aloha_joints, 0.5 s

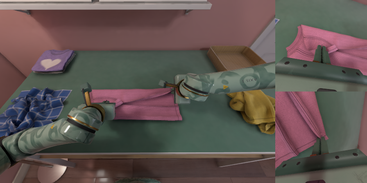R joints 107 43 -117 125 -162 82 -16, 517 -172 32, 57 0 -82, 82 0 57, 3. L joints 43 34 -62 143 52 -135 -62, 434 132 52, 72 0 -69, 0 -100 0, 4. Torso joints 249. Base. Head 0 52. Camera 180 0 456, 62 0 -78, 0 -100 0
[0.752, 0.593, -1.089, 2.497, 0.904, -2.363, -1.074, 0.03, 1.859, 0.742, -2.046, 2.181, -2.830, 1.423, -0.271, 0.03, 0.249, 0.000, 0.000, 0.000, -0.001, 0.902]

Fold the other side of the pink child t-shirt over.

[0.728, 0.591, -1.071, 2.486, 0.967, -2.378, -1.064, 0.01, 1.848, 0.741, -2.055, 2.191, -2.866, 1.431, -0.253, 0.05, 0.249, 0.000, 0.000, 0.000, 0.000, 0.901]
